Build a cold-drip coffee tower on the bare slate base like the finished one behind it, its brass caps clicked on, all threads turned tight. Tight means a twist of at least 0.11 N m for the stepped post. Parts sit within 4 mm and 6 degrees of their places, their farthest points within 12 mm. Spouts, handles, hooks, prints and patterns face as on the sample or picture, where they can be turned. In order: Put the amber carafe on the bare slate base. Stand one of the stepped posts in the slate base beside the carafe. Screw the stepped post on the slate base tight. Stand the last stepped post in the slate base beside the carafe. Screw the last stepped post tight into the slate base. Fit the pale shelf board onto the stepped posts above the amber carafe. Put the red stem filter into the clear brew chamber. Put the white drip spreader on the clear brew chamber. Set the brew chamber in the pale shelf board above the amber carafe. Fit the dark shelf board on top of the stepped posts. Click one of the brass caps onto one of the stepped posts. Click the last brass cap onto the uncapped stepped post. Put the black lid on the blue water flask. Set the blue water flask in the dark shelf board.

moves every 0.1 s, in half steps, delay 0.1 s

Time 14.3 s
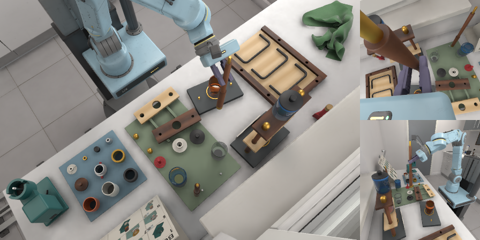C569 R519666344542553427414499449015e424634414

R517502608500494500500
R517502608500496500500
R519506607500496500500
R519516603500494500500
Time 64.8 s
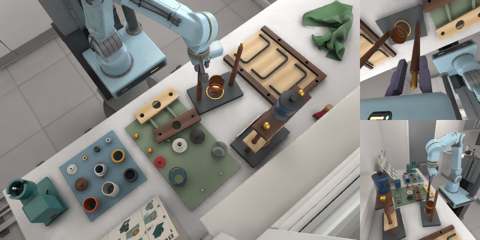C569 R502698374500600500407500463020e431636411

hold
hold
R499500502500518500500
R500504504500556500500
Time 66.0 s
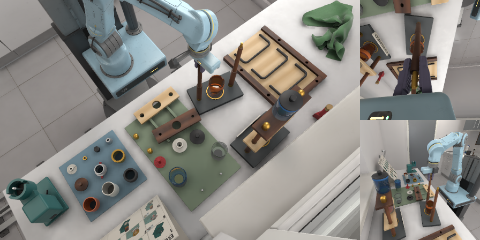C569 R502698377500600500441500581015e432636415

R508504502501602498500
R509504500501602498500
R507504499501602498500
R508504497501602498500
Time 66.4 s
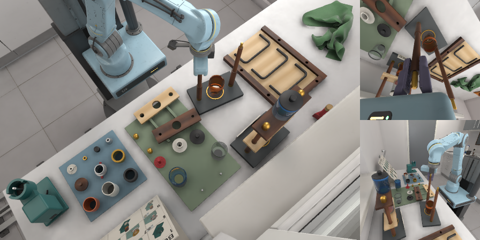C569 R504698377500600500513500599015e434636416

R507504495500602500500
R507504495500604500500
R505504494498602499500
R503504493500604500500
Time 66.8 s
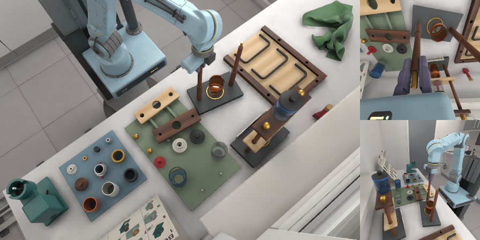C569 R505698376500600500583500555015e436636417

R502504492500606500500
R502504492498606499500
R500504491500606500500
R497504492500608500500
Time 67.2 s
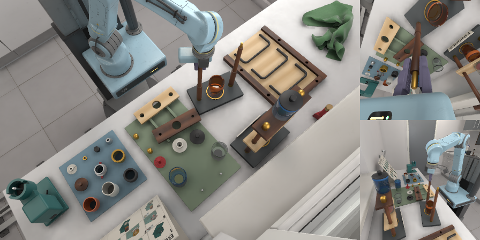C569 R506698375500600500600500490015e438637417

R496504494500608500500
R495504493500608500500
R494504495500608500500
R493504497500606500500
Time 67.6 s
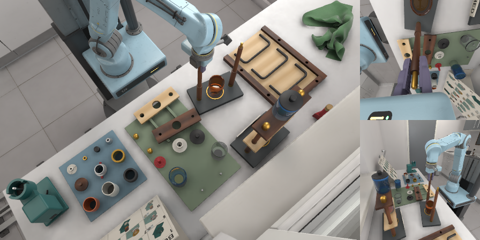C569 R505698374501600501562500421015e439637419

R492504498500604500500
R494504499500602500500e506500516
R493504501500602500500
R492502503500604500500
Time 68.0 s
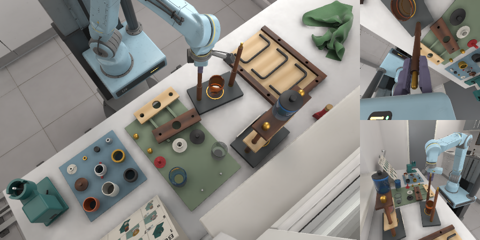C569 R503698373501600500479501402015e440637422

R494502504500600500500
R496502505500588500500
R496502503500550500500
R499502502500518500500
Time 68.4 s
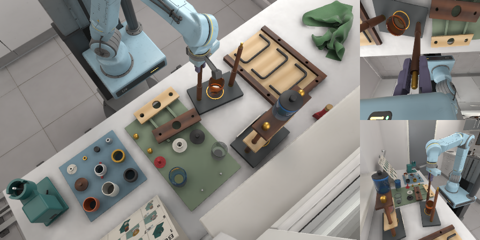C569 R502698374501600500422501437015e440636424

R500502500
hold
R500502500500498500513
hold
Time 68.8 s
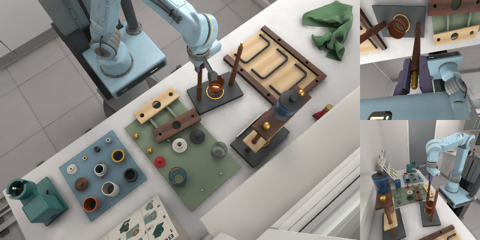C569 R502698374501600500420501440015e440637424

hold
hold
R501500498500488500500
R499500493500452500500
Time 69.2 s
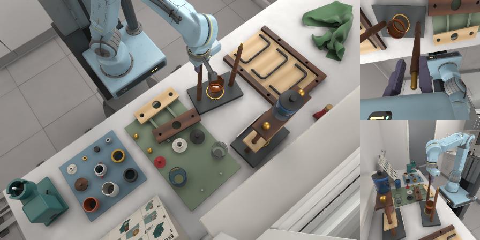C569 R502699374501600500421501439028e440637424

R499498488500418500500
R504498491500406500500
R510498494500400500500
R512500497500398500500
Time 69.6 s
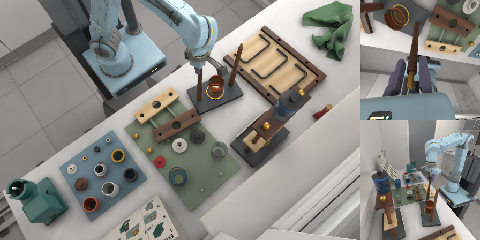C569 R502698372501600500461501408028e439637422

R512500499500398500500
R510500503500398500500
R511500505500394500500
R510500507500392500500
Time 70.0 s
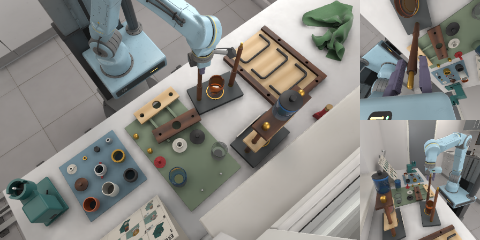C569 R505698372501600500545500411028e440637419

R507500508500394500500
R506500510500392500500
R504500511498394499500
R501500512498394499500
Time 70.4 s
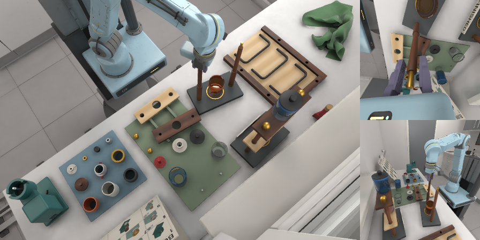C569 R507698374501600501595499470028e439637417

R498500513499392502500
R497500512499394502500
R497502512500394500500
R493500510500394500500
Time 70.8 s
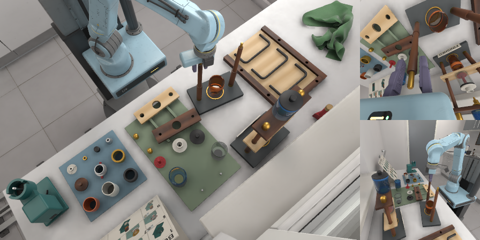C569 R507698376501600500592499539028e437637417

R492500507500396500500
R491500505500398500500
R489500504500398500500
R488500501500398500500
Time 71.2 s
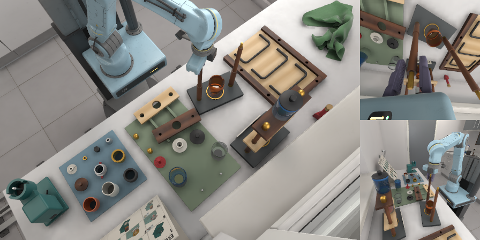C569 R505699378501600500538499592028e435636416

R487500498498398499500
R490500497498400499500
R490500497500402500500
R491500496500402500500
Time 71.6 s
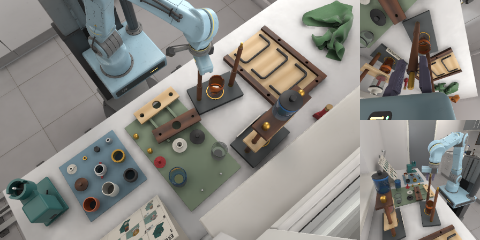C569 R503699378501600500464500593028e432635416

R493500492500404500500
R494500490500404500500
R496500489500402500500
R496500489500402500500
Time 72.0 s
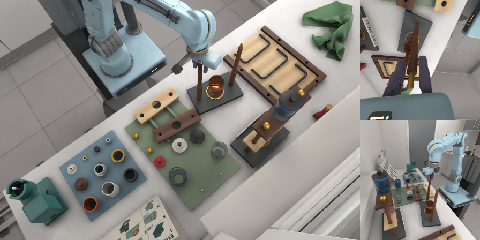C569 R501699376501600500407500537028e430635414

R503500490500404500500
R510500494500404500472
R509500495500434500500e508504497
R504500497500474500500e505502503
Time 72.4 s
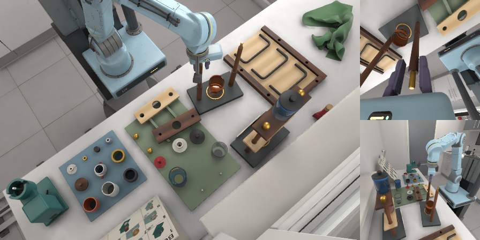C569 R502699375500600500405500468021e431636411

hold
R500500500500500500500
hold
R500500500500502500500
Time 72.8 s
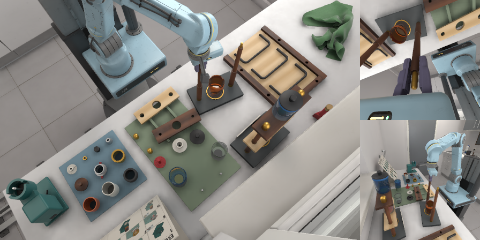C569 R502699374500600500407500462015e431636412

R499504502500534500500
R499510506500572500500
R499512506500594500500
R501512507500602500500
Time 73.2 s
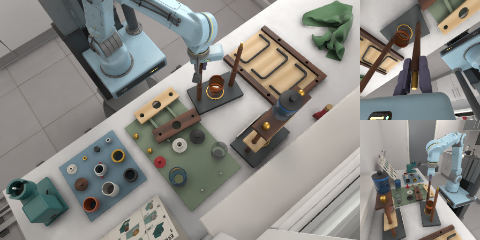C569 R502699375500600500400500496015e431636412

R503512508500602500500
R504512506500604500500
R506512505500604500500
R506512505500602500500
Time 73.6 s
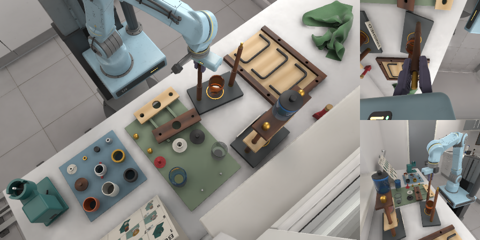C569 R502699376501600500431501573015e432636415

R507512503500604500500
R508512502500600500500
R509512500500602500500
R507512499500604500500
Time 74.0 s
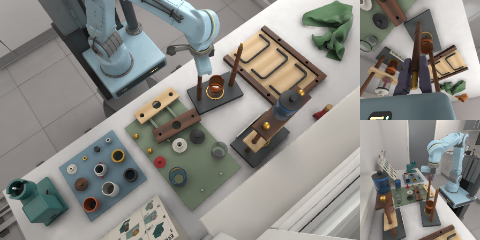C569 R504699377500600500501500600015e434636416

R508512497501604498500
R508512497501602498500
R507512495500602500500
R505512494500602500500
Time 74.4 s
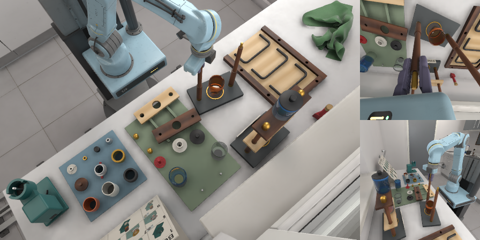C569 R505699377501600500570500572015e436636417

R505512494500604500500
R503512493500606500500
R502512492500606500500
R500512491501610498500
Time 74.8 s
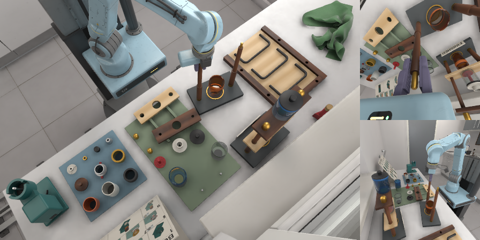C569 R506699375500600500600500502015e438637418

R500512491501608498500
R497510492500608500500
R496510494500606500500
R494510495501610498500
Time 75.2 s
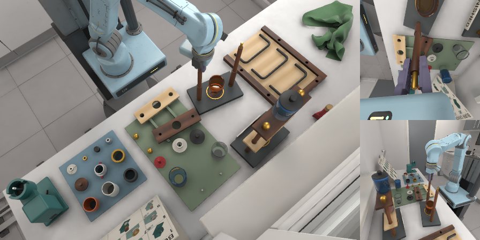C569 R505699374501600500578500438015e439637419

R494510495501610498500
R493510497501606498500
R494510499501604498500
R494510499501604498500
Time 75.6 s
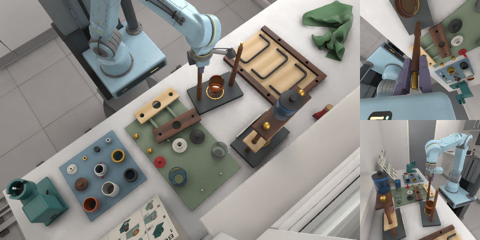C569 R504699373501600500500500400015e440637421

R493510501500602500500
R494510504500602500500
R494510504500602500500
R496508503500578500500
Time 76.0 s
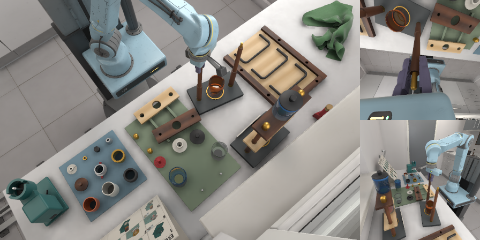C569 R502699374501600500431501428016e440637424

R499508502500536500500
hold
hold
R500504500502502501513
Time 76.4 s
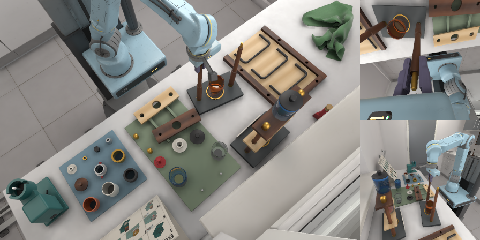C569 R502699374501600500421501439015e439637424

R498502499
R495500496
R492496494
R494496495
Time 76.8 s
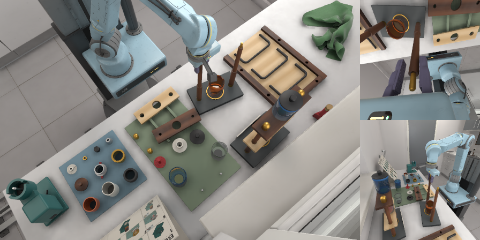C569 R502699373501600501421501439028e439637424

hold
hold
R500468500
R500434500
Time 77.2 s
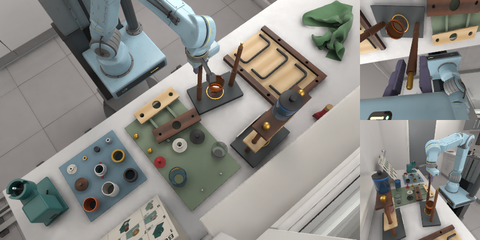C569 R501696373501600501421501439028e439636424

R498422499
R500432500
R500460500
hold
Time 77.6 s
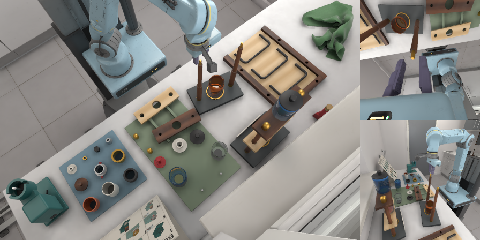C569 R501683373501600501421501439028e438636424

hold
hold
B500499500
B500491500
R500500500 B500477500
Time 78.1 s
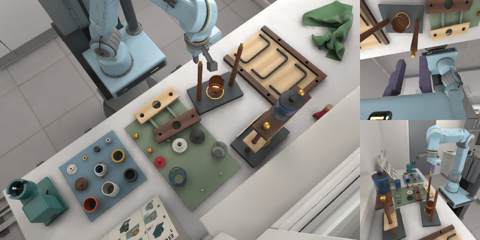C569 R501683373501600501421501439028e437636423

B500462500
B500451499
B500449499
B500453499
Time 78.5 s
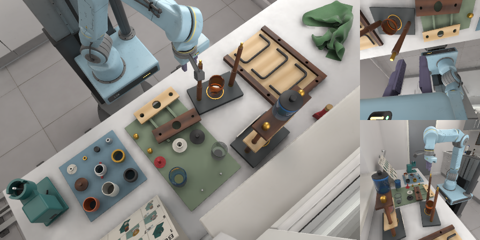C569 R487683362501600501420501439028e421636411

B500465500
B500480500
hold
hold
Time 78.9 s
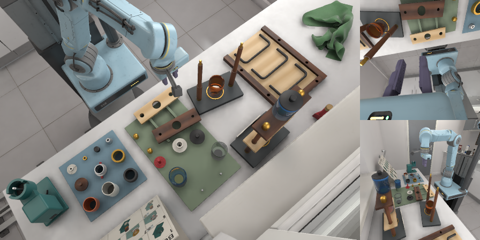C569 R476683354501600501420502439028e413636405

hold
hold
hold
hold
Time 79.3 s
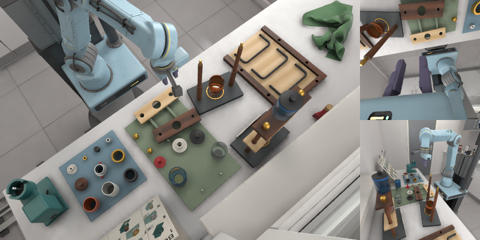C569 R477683354501600501420501439028e414636405

R481526493507482490500
R461554488511462481500
R448568484513450473500
R448570484512448470500
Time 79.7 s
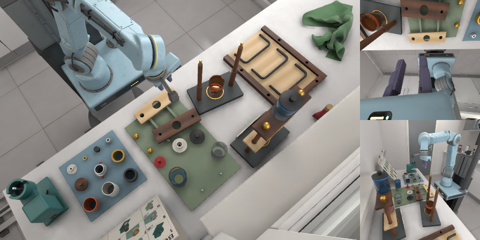C569 R471690353510599507434512426028e409635405

R449570482510450469500
R449570482507450468500
R454570485505452467500
R460566487502456468500
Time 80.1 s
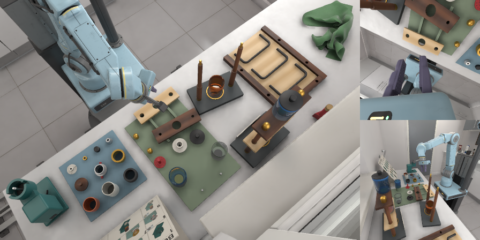C569 R459707349530593522475530408028e401633401

R461566488500456467500
R463566489499458466500
R468566489499460466515
R471568491497462465500
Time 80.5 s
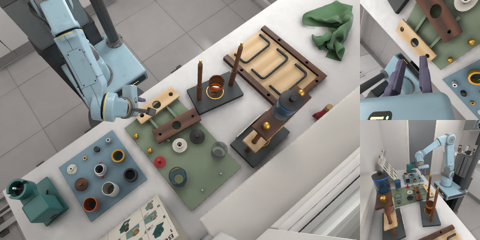C569 R451722346544584533512530406030e404636393

R471568491493464463527
R472572493492464461500
R475576492491464458500
R477574493490466457514
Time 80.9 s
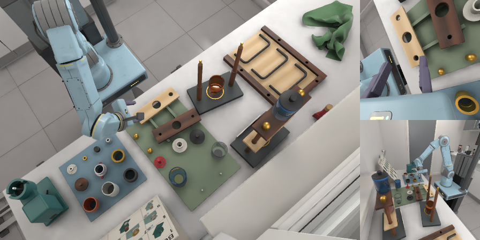C569 R446736345555573541540519411057e406639382

R477568493488470461500
R480556495491476469500e502544426
R491530496495486482500
hold
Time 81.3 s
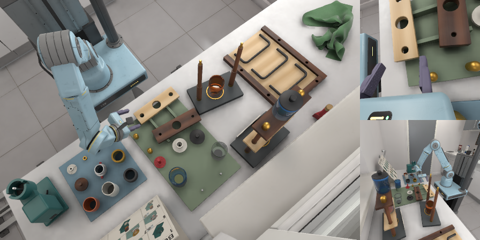C569 R442749343564560548560499420071e408650361

hold
R500500500
R503506504
R510518511
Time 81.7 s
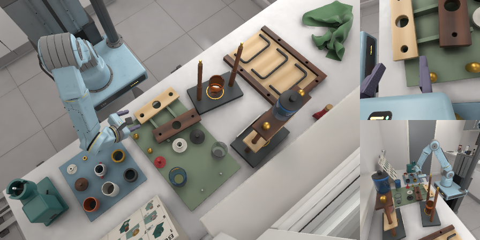C569 R442750343564560548561499420071e408650361

R519526516
R519528516
R517526515
R515524514
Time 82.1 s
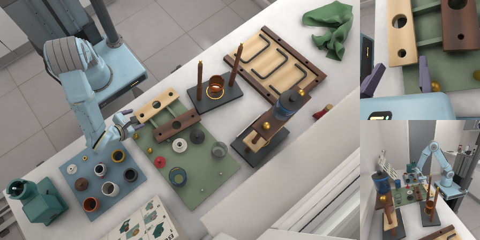C569 R445755346564560548561499420071e411652360

R513520511
R504510511
R498502508
R496500503
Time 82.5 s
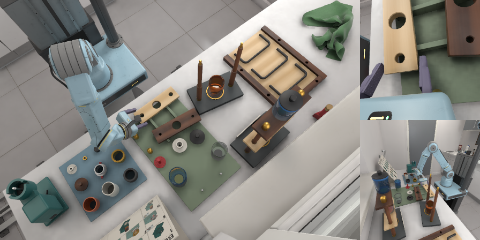C569 R447758349564560548561499420071e413654359

hold
R500500500499500502460
R500500500499500502460
R500500500500500500460
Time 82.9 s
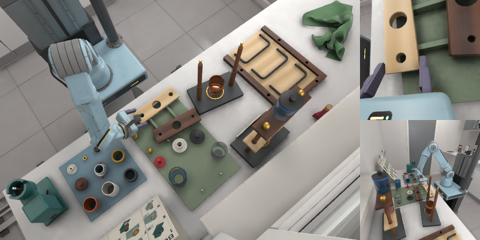C569 R447758349564561548561499420061e413654359

R500500500500500500490
R500500500500500500490
R500500500500500500490
hold
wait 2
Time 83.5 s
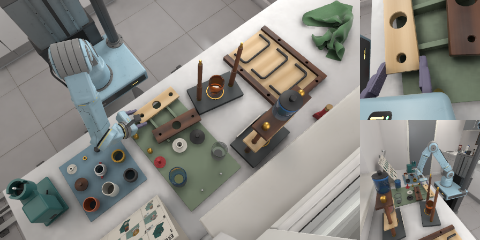C569 R447758349564561548561499420061e413654359

hold
R501470503
R506438505
R523418518500504500500
R538414527501506498500
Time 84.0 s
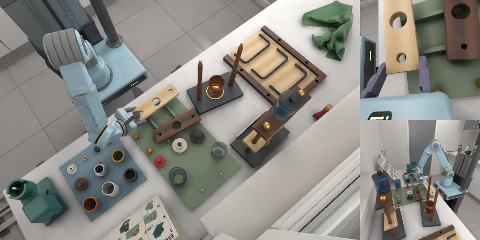C569 R448750350564561547560499420061e411650364

R546410538501508498500
R546412538500508500500
R549414537500508500500
R551412538501508498500
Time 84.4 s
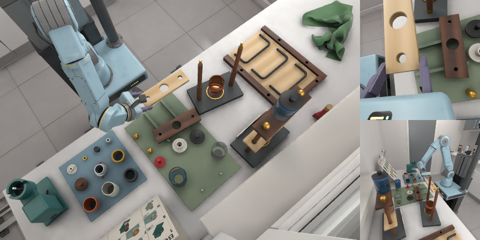C569 R458731357566561544555499417061e406639382

R551412538501508498500
R549412537501506498500
R548412539501506498500
R549414537500508500500
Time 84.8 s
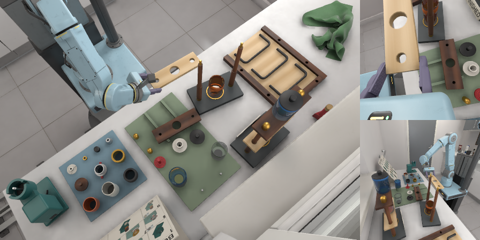C569 R468712366569560540551499414061e398633398

R551412538500510500500
R551414533501508498500
R555416524501508498500
R560422513501510498500
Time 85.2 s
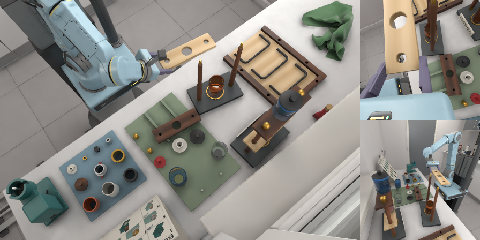C569 R481690374572560535544500410061e390631408

R561442494500510500500
R556464476
R535484479501502498500
R510496494501502498500
